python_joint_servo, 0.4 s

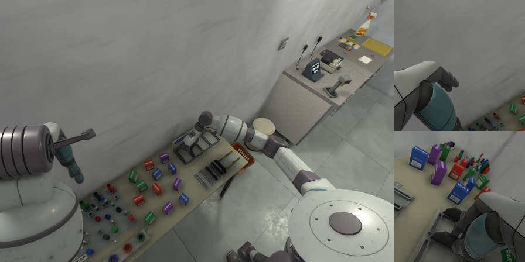R joints 76 34 -54 76 91 -75 -59, 780 -123 56, 0 2 -100, 3 100 2, 2, tips 21 46 153, 34 67 155, 9 69 154. L joints 118 52 -38 88 69 -115 23, 680 424 686, 0 0 -100, -100 0 0, 119, tips 21 14 152, 30 -130 154, 6 -130 154. Torso joints 493. Base. Camera 280 344 1197, 41 -42 -81, -63 -77 8
right.servo_j([1.333, 0.586, -0.951, 1.328, 1.592, -1.301, -1.037])
right.gripper.move(0.002)
right.move_thumb(0.021, 0.046, 0.153)
right.move_index(0.034, 0.067, 0.155)
right.move_middle(0.009, 0.069, 0.154)
left.servo_j([2.060, 0.905, -0.667, 1.539, 1.206, -2.006, 0.408])
left.gripper.move(0.119)
left.move_thumb(0.021, 0.014, 0.152)
left.move_index(0.030, -0.130, 0.154)
left.move_middle(0.006, -0.130, 0.154)
torso.move(0.493)
base.move(0.000, 0.000, 0.000)

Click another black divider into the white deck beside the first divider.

right.servo_j([1.322, 0.577, -0.954, 1.304, 1.585, -1.292, -1.057])
right.gripper.move(0.000)
right.move_thumb(0.024, 0.072, 0.143)
right.move_index(0.031, 0.053, 0.150)
right.move_middle(0.008, 0.057, 0.149)
left.servo_j([2.063, 0.900, -0.669, 1.531, 1.202, -2.004, 0.405])
torso.move(0.492)
